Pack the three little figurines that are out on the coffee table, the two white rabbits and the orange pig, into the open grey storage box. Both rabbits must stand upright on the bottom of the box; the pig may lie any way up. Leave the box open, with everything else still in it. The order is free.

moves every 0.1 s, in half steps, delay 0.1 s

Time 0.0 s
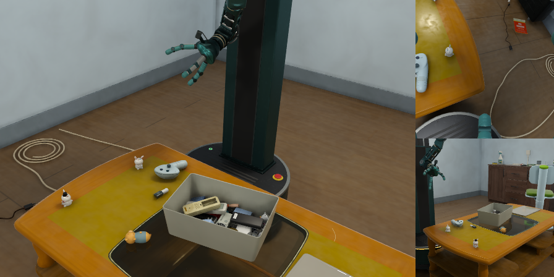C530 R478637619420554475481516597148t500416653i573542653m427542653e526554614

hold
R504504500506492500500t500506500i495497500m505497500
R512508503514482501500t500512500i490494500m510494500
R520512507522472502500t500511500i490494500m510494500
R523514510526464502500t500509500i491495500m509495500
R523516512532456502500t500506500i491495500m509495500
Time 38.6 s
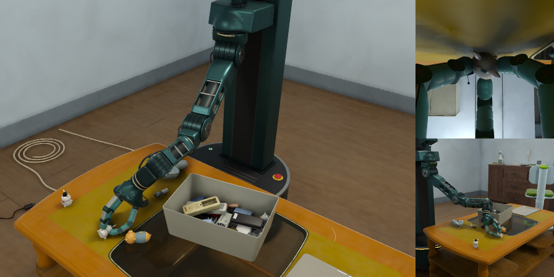C530 R428716492448559438547459422022t500478652i520511652m489506651e493674574

Ri490494495m508495495
R500500500t500509496i489494495m509495495
R500484500i488493494
R500466500504500500500t500509496
R500458500514494505500t500507497i490494496m503498499
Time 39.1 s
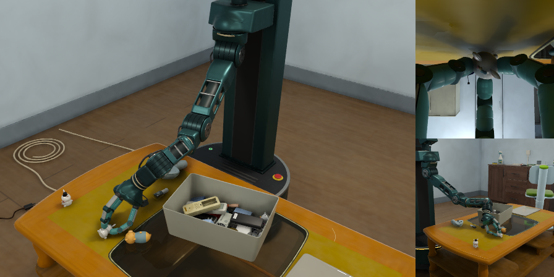C530 R428715492448559438547459421019t500479652i519511651m492505649e493674574

R502462500525488510500t500506498i492495497m501499500
R502472502533486512500
R502476504533486514500i491494496m502499499
R503478508533488514500i492494496
R503480510533488514500t500507497i491494496
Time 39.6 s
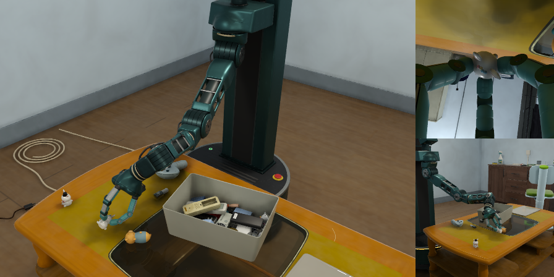C530 R428707493448567447557481420019t500478652i520511652m492505650e493668570

R505482510533486512500i492494496
R507486515535484510500i491494496
R507488519535484508500t500506497i492494496
R507490521534484508500t500507497i491493495
R509494521534482508500i492493496m501500500
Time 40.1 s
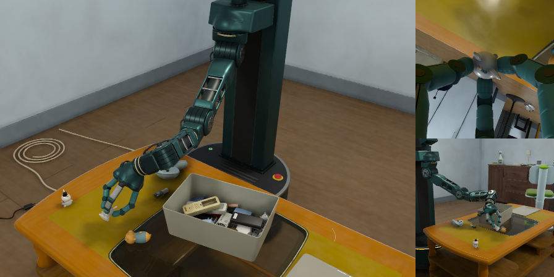C530 R429703497447576463568512427019t500479652i520511652m492505650e495664567

R510498523534482508500i492493495m502499499
R510498525534482506500i492493496m501500500
R510500527534482504500i493493496
R508500527534482504500i492493496
R510502527534482504500i492493496
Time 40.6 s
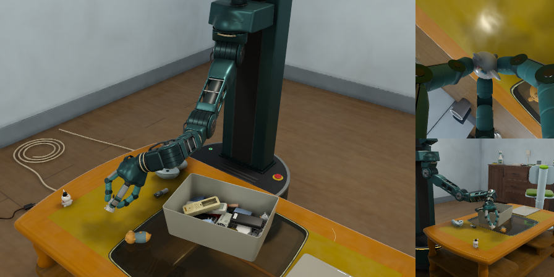C530 R432702504447582478577536447019t500479652i519511651m491505650e498668569

R510500527534482504500i492493496
R510500527534482502500i492493496
R510500527534482500500i492493496
R510502525532480498500i492493496
R510504525534480498500i492493496
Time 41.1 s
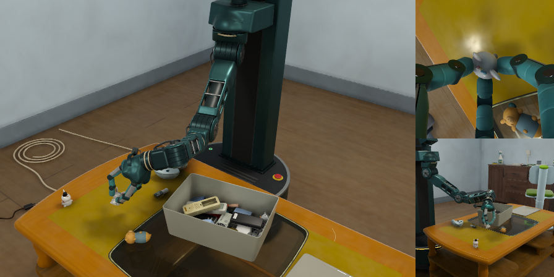C530 R434702511447585496583550474020t500479652i519511651m491505651e500673571

R508504523534480498500i492493496
R509508521534482498500i492492496m501500500
R507510519532482498500i492492496
R505512516532482496500i492492496
R505516514533480492500i492492495
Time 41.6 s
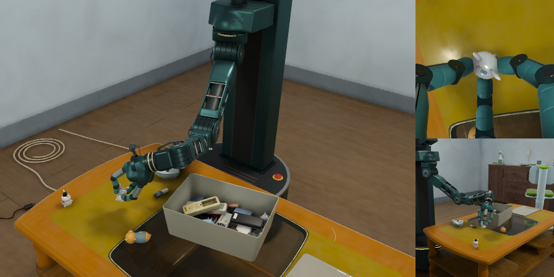C530 R437704518448584513585552505020t500479652i519511651m491505651e502677573

R505518510533480492500i492492495
R503520510533482492500i492492495
R504524506528484494500i492492496
R502528506522488496500i492492496
R502528502512492497500i492492496
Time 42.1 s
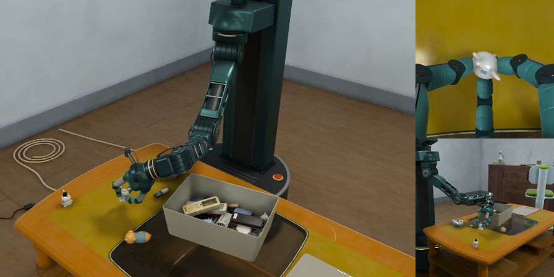C530 R438709521450582529585541533020t500479652i519511651m491505651e502676573

R500524500i492492496
R500516500i492492496
R500506502i492492496
Ri492492496
Ri492492496
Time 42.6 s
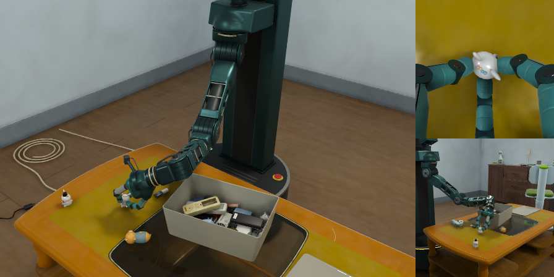C530 R438714521450581531584537539020t500479652i519511651m491505651e502677573

Ri492492496
R500504500500500494500i492492496
R500508500503500488500i492491496
R498510500503500488500i492491496
R498510498501500490500i492491495m501500499
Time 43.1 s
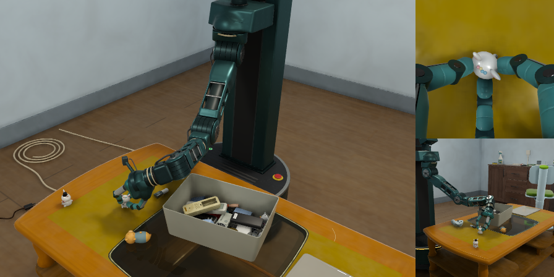C530 R438715522455583533586532539020t500479652i519511652m491505651e500675572

R500508500i492491495
R500506500i492491495
Ri492491496m501500500
Rt501509497i491490495m502500500
Rt501510496i490490494m503499499
R500504500500500498500t501511495i489489493m505498498
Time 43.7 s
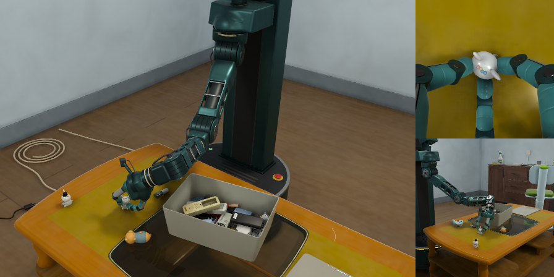C530 R438716522457584532587530539020t500479652i519511651m491505651e500675572

Ri489489493m505498498
Ri489489493m504498498
Rt500495500i503502500m497502500
Rt500496499
Rt500496499i503502499m497502500
